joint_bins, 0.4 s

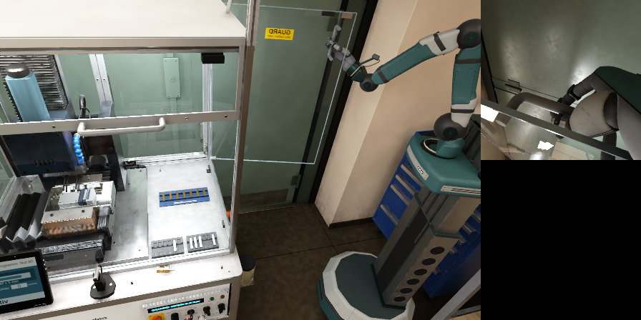R joints 27 8 131 -77 113, 555 -220 1597, 79 22 57, 27 -96 0, 0, tips 15 53 120, 21 62 125, 4 41 122. Torso joints 901. Base. Camera 834 1090 1958, 3 -79 -62, -99 -9 7

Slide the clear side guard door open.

129 130 130 124 128 74 128 107 131 129 137 128 127 153 130 128 128 128 128
